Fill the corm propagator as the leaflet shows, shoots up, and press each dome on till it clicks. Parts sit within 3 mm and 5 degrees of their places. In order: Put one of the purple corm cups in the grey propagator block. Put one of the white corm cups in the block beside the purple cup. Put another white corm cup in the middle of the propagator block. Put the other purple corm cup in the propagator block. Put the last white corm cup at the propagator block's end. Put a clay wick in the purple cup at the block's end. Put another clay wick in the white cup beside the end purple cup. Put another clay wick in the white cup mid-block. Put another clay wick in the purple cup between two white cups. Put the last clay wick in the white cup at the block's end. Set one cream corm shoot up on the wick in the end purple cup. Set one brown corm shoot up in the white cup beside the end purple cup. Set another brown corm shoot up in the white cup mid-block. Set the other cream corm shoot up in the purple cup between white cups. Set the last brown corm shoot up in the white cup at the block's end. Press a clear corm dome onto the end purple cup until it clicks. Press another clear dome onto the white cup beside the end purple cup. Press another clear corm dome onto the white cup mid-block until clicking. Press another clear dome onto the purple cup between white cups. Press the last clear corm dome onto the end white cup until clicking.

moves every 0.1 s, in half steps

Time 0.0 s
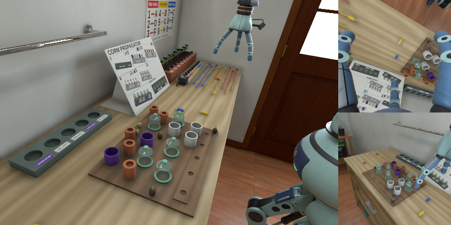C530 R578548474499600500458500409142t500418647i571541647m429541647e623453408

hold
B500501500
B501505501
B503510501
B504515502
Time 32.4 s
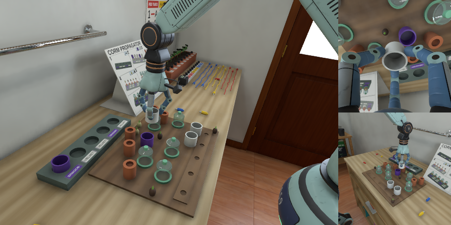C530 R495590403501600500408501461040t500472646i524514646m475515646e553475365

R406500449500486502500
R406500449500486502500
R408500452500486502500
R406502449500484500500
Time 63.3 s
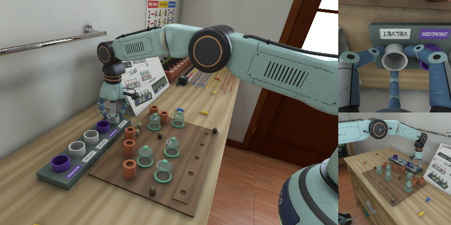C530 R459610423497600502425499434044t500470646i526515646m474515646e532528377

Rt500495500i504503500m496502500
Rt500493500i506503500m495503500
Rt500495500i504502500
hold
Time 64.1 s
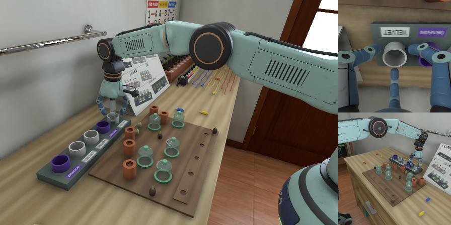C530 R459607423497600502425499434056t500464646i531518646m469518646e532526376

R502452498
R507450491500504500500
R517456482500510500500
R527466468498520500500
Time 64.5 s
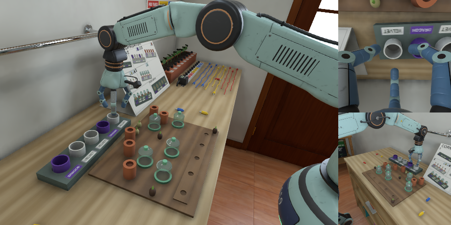C530 R462597420497600502421499438057t500464646i532518646m468518646e534514375

R537476457498530498500
R546486448498536498500
R549492443498536498500
R549498445498538498500
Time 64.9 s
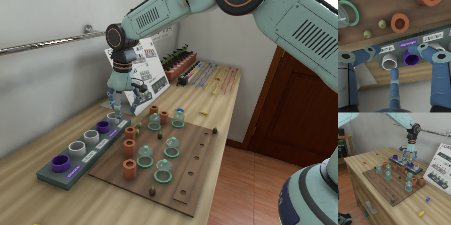C530 R471595408498600501408499461057t500464646i532518646m468518646e539495369

R542504452496536497500
R536508461496530497500
R527512470498522498500
R517514480
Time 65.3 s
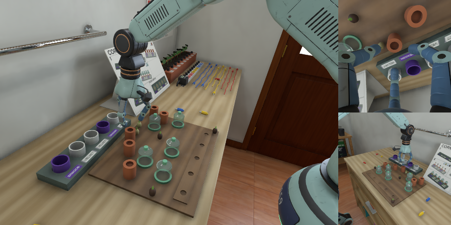C530 R478597401499600500402499480057t500464646i532518646m468518646e542487365

R505514493
R500510498
R500504500
hold
hold
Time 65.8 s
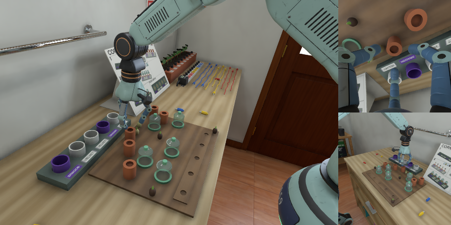C530 R479598400500600500402500480057t500464646i532518646m468518646e542487365

R500514502t500504500i497499500m504498500
R500528502
R500534502500502500500
R500536500i498499500m502499500
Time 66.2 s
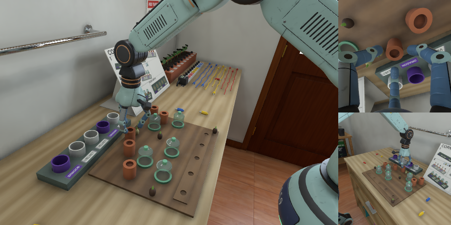C530 R479604400500600500402500481050t500467646i529517646m472516646e540490366

R500528500500500500500t500505499i494496499m506496499
R500520500t500501500i499499500m501499500
R500510500t500504499i495497499m505497499
Rt500498501i502501501m497502501
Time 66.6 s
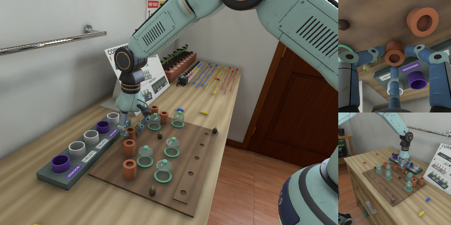C530 R479608400500600500402500481042t500471646i525515645m476514646e539493366

hold
hold
Rt500504500i497498500m504498500
Rt500505500i496498500m504497500
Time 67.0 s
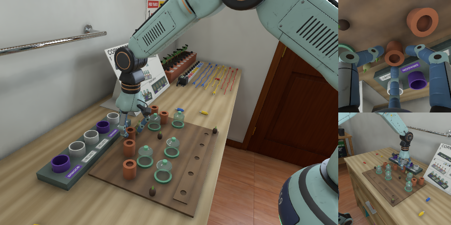C530 R479608400500600500402500481043t500471647i526515646m475515647e539493366

Rt500505500m504497500
Rt500505500i496498500m504497500
Rt500505500i496498500m504498500
Rt500505500i496498500m505498500
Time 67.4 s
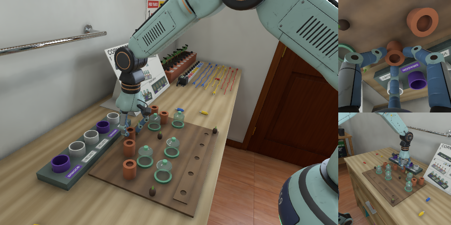C530 R479608400500600500402500481034t500476647i522513646m478513647e539493366

Rt500499500i496498500m500500499
Rt500503499i497498499m504497498
Rt500507497i493496497m508495496
Rm509495497
R500490500
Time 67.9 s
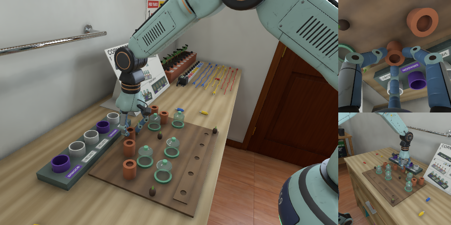C530 R479608400500600500402500481032t500477647i521512646m479512646e539493366

R500474500
R500454500
R500434500i493496497
R491430493500496500500
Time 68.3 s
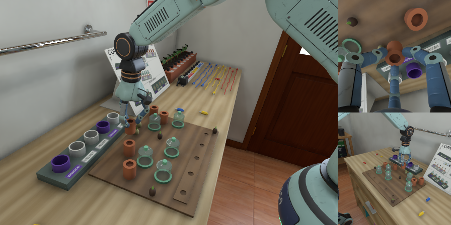C530 R479596400499600500402499480032t500477647i521512646m479512647e542488365

R477440478500490500500t500507497i492495496m509494496
R458458457500482498500t500508497i491495496m510493496
R440470440500478498500t500509497i490494496m511493495
R432484431500476500500
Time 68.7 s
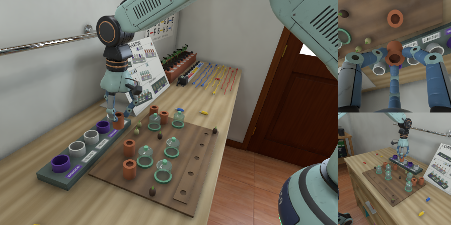C530 R468588390500600500406500467031t500477646i521512646m479512647e540486359

R428492426500476500500
R426498426498476500500
R425500424498474500500
R428502428500476502500
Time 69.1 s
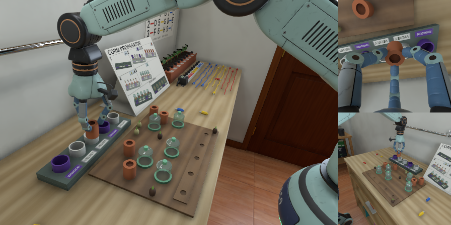C530 R452587374501600500413501450031t500477647i521512646m479512647e532495352

R428504428500476502500
R435506434500476502500
R444508443500476502500
R460512460500482502500
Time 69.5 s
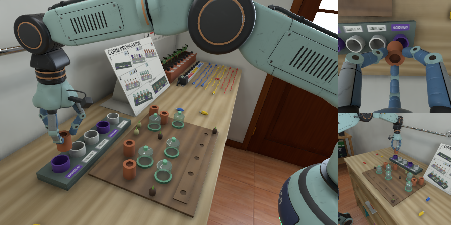C530 R439588360500600500424500436031t500477647i521512646m479512647e524509345

R477518476
R488516488
hold
hold
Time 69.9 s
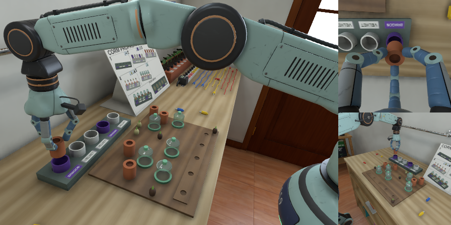C530 R437591358500600500425500434031t500477647i521512646m479512647e522516343

hold
R500512502
R500524502
R500528500
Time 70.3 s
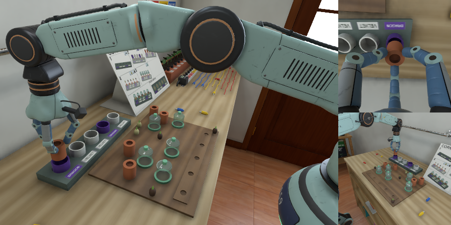C530 R437594358500600500425500434031t500477647i521512646m479512647e521517344

R498524500
R500522500
R500524500
R500524500
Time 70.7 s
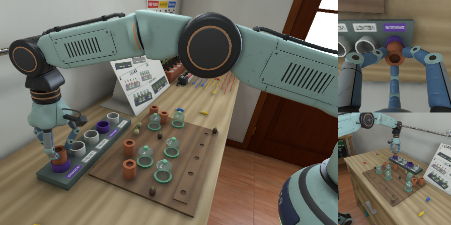C530 R437600358500600500425500434031t500477647i521512646m479512647e521520344

R500524500
R500522500
R500520500
R500516500
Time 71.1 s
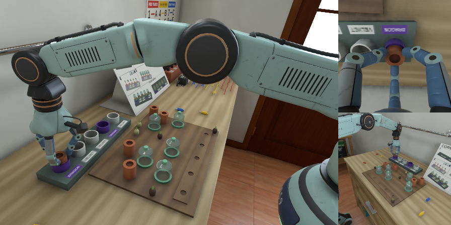C530 R437604358500600500425500434031t500477647i521512646m479512647e520522344

R500512500
R500506500
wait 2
Rt500504498i495497498m505496498
Rt500500499i500500501m501500500
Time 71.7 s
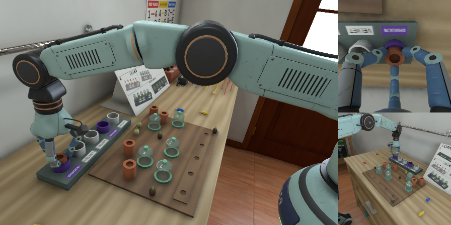C530 R437605358500600500425500434032t500476647i521512646m479512647e520523344

Rt500498500i502501500m498501500
Rt500496500i504502500m497502500
Rt500492500i507504500m494504500
Rm495503500
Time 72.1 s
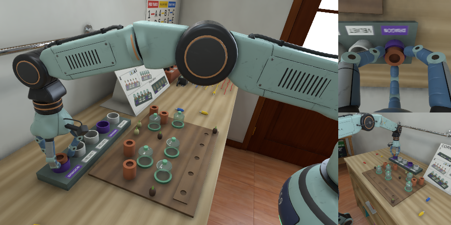C530 R437606358500600500425500434043t500470647i526515646m474515647e520523344

Rt500496500i503502500
hold
R500490500
R502474500
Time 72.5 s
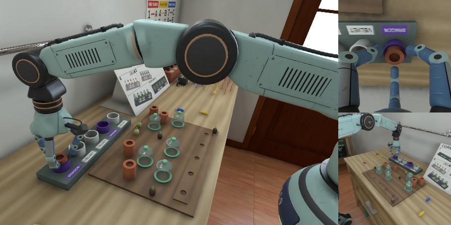C530 R437604358500600500425500434048t500468647i527516646m472516647e520523344

R513462508
R532458519
R556462531
R579472542
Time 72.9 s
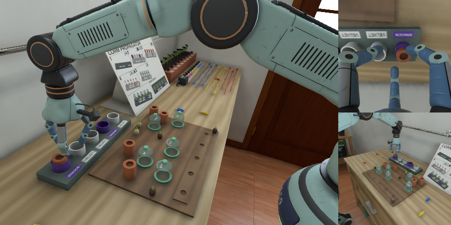C530 R445596363499600500425499434048t500468647i527516646m472516647e525507346

R592484548
R595492553
R595498551
R594502551
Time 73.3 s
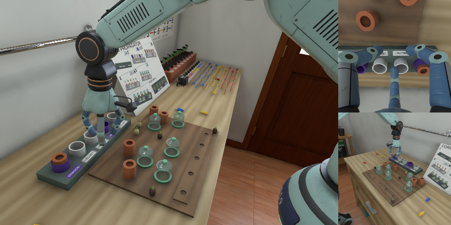C530 R466595374499600500425499434048t500468647i527516646m472516647e535488351

R588504548
R573506539
R552512528
R530518515
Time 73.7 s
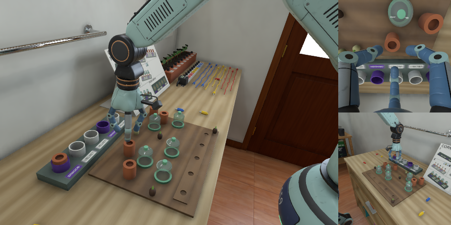C530 R480597382499600500425499434048t500468647i527516646m472516647e543480355

R513516506500500498500
hold
hold
hold
R500500500
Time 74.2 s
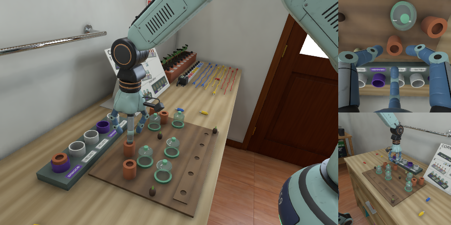C530 R481598382500600500425500434048t500468647i527516646m472516647e543481356

R500508500
R500520500
R500530500
R500536500
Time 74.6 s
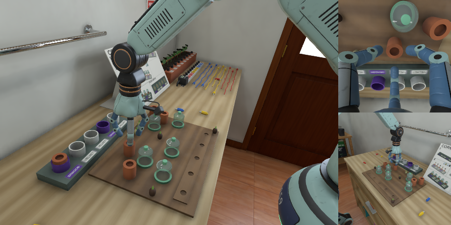C530 R481602382500600500425500434048t500468647i527516646m472516647e541483357

R500532500
R500524500
R500514500
hold
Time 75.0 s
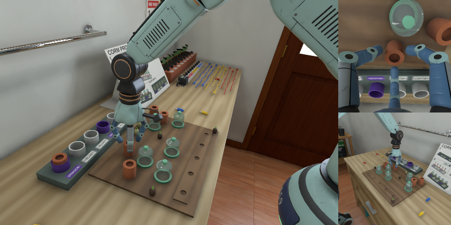C530 R481608382500600500425500434048t500468647i527516646m472516647e539486357

hold
hold
Rt500505500i496498500m505497500
hold
Rt500505500i496498500m505497500
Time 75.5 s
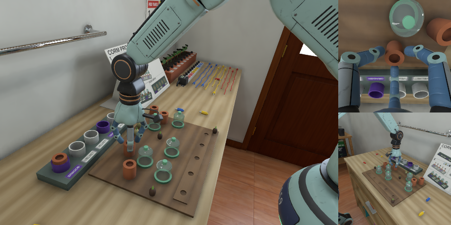C530 R481608382500600500425500434040t500472647i524514646m476514647e539486357

Rt500505500i496498500m505497500
Rt500505500i496498500m505497500
Rt500505500i496498500m505497500
Rt500500499i496497500m501500499
Rt500503498i496498498m505497497
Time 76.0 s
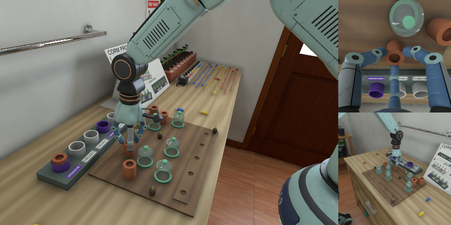C530 R481608382500600500425500434033t500476647i521513647m479512648e539486357

Rt500507497i492495496m510494495
hold
R500490500i493496497m509495497
R500472500
